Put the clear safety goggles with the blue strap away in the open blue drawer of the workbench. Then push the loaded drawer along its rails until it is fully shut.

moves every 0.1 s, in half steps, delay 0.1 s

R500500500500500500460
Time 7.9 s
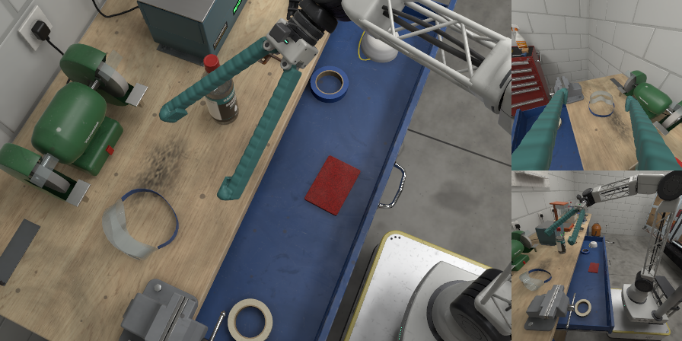C568 R451734348432554450442502581190e604654303

R490508490500508500460
R474520475500522497460
R463528461501534496460
R460532458503540494460
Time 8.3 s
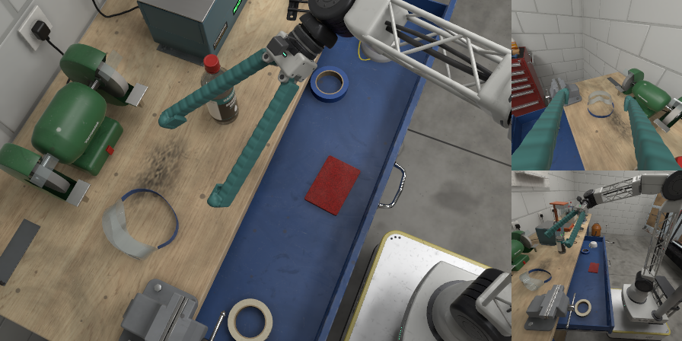C568 R446738343427554459453504588174e609652295

R461532460503540494460
R463532464503536497460
R464530465501534501460
R466526467502532507460
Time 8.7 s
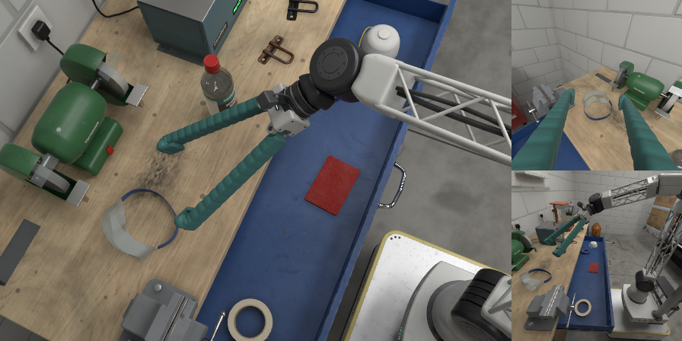C568 R438745335420556480478504597138e622651282

R470524468503532511467
R471522472502530513500
R476518474500528511500
R478520479502526510500
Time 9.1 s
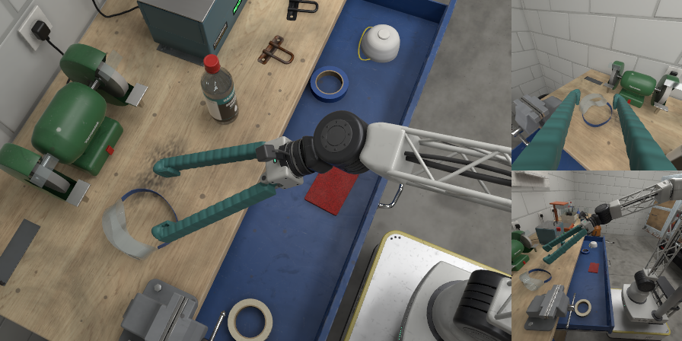C568 R431750329413549499500502600105e631652278

R481516479503524506500
R483518483501522501500
R487516485499516499500
R493514490500510497500
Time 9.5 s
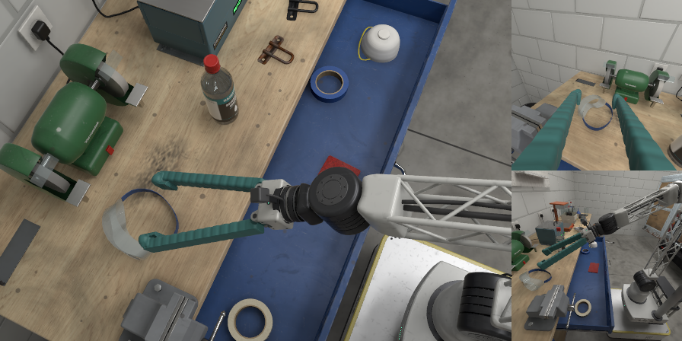C568 R428753325413547514516500599105e633652279

R494508494500506497500
R491502494499506499500
R490496496500506500500
R490496496500506500500
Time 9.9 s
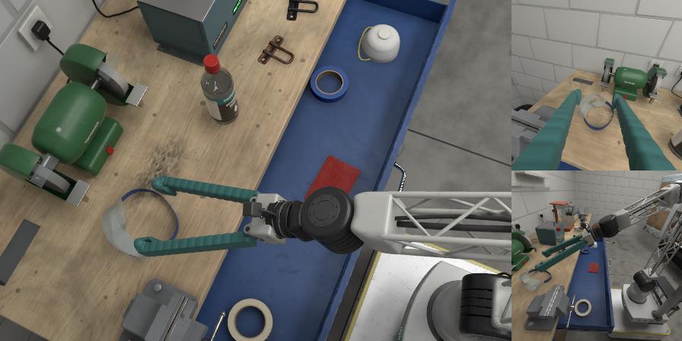C568 R426754324414548519522500598105e632652280

R494504494499506496500
R491512489497510492500
R484518479494516486500
R474528469491520480500
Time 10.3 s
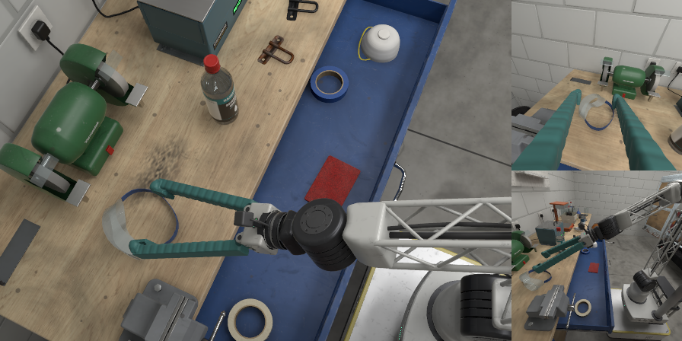C568 R424755323418552525529500596105e629652282

R465540455491526478500
R460540453491528480500
R460534458494528489500
R465530464497528494500
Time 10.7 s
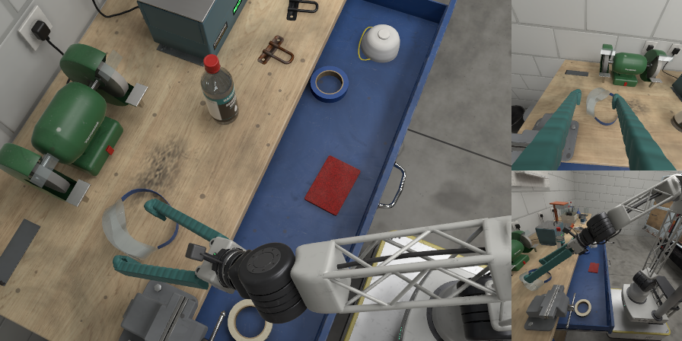C568 R416763313433564537548500588105e608652282

R478518479501520499500
R490506493
hold
hold
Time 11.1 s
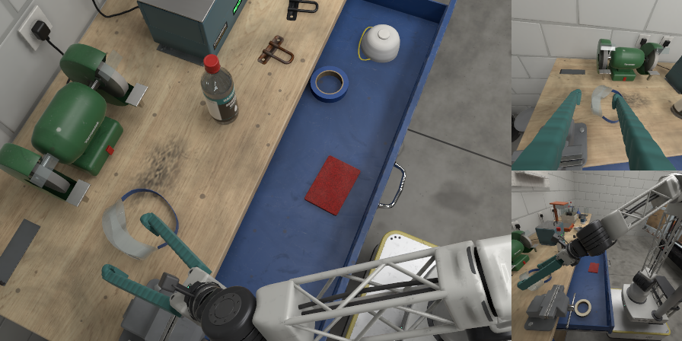C568 R413766310437564543556499583105e599653280

R492516509499498501472
R482534516499498501500
R475548520
R475548520500496500500
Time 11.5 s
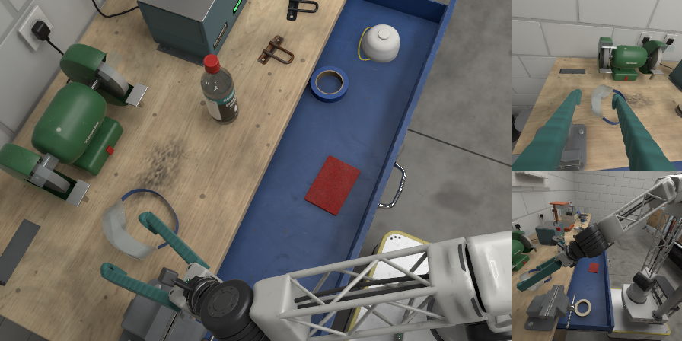C568 R410772313436564542555500583104e595653280

R473552519
R475548520499498501460
R479540516499498501460
R485530513500498500460
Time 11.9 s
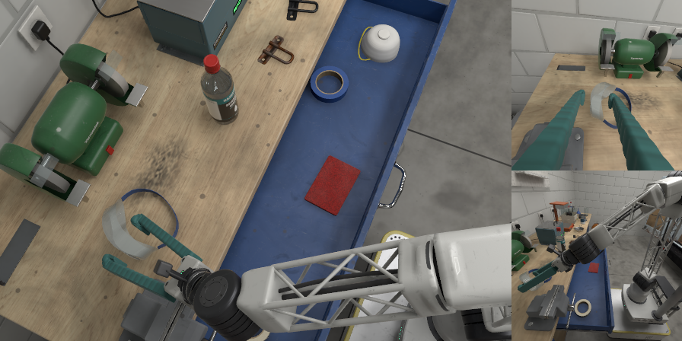C568 R405782317435565540553501585071e587655281

R492514506
hold
hold
hold
